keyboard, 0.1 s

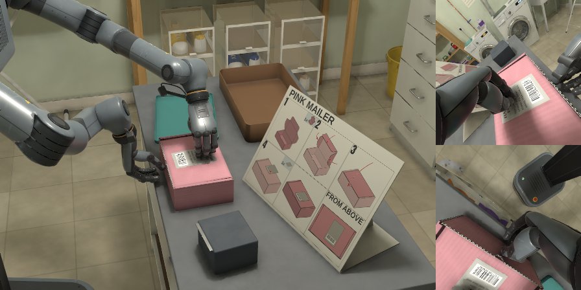R -179 999 1348, 80 57 19, -55 82 -15, 15, tips 17 32 123, 25 63 125, 6 63 125, -14 63 121. L -60 951 1376, 1 100 0, -32 0 95, 0, tips 15 -42 122, 24 -52 125, 6 -51 125, -13 -52 121. Base. Camera 1044, -1 56 83, 100 1 0

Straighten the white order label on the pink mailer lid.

R> z4 L> a7 s2
